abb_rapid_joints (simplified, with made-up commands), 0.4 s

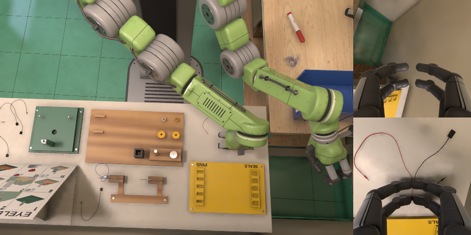R joints -54 48 11 30 39 -111 0, 420 282 1, -5 0 -100, 0 100 0, 0, tips 18 -7 130, 18 5 130, -18 9 131, -18 -10 131. L joints 35 1 34 98 35 -110 -157, 529 514 172, 56 39 -73, 71 23 66, 13, tips 18 14 131, 18 -14 131, -18 -14 131, -18 14 131. Torso joints 722. Base. Camera 595 89 976, -26 -1 -97, -3 100 0
T_ROB_R: MoveAbsJ [-53.7,48.2,11.3,30.0,38.5,-111.3,-0.1], v10, fine, tool0;
T_ROB_R: g_MoveTo 0.0;
T_ROB_R: Set_thumb [18.4,-6.7,129.6];
T_ROB_R: Set_index [18.4,5.4,129.8];
T_ROB_R: Set_middle [-18.4,9.2,130.7];
T_ROB_R: Set_ring [-18.4,-9.7,130.7];
T_ROB_L: MoveAbsJ [35.0,0.9,34.4,98.2,35.2,-110.0,-157.2], v10, fine, tool0;
T_ROB_L: g_MoveTo 12.6;
T_ROB_L: Set_thumb [18.4,14.3,130.7];
T_ROB_L: Set_index [18.4,-14.3,130.6];
T_ROB_L: Set_middle [-18.4,-14.3,130.6];
T_ROB_L: Set_ring [-18.4,14.3,130.5];
Set_torso [722.2];
Set_base [0.0,0.0,0.0];

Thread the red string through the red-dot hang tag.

T_ROB_R: MoveAbsJ [-53.6,47.0,13.4,30.7,39.8,-113.5,1.0], v30, fine, tool0;
T_ROB_R: Set_thumb [18.4,-5.7,129.6];
T_ROB_R: Set_index [18.4,3.4,128.8];
T_ROB_R: Set_middle [-18.4,4.2,128.6];
T_ROB_R: Set_ring [-18.4,-4.7,128.6];
T_ROB_L: MoveAbsJ [34.9,0.9,34.4,98.2,35.2,-110.0,-157.2], v10, fine, tool0;
T_ROB_L: Set_thumb [18.4,13.7,130.7];
T_ROB_L: Set_index [18.4,-13.6,130.5];
T_ROB_L: Set_middle [-18.4,-14.4,130.5];
T_ROB_L: Set_ring [-18.4,14.4,130.5];
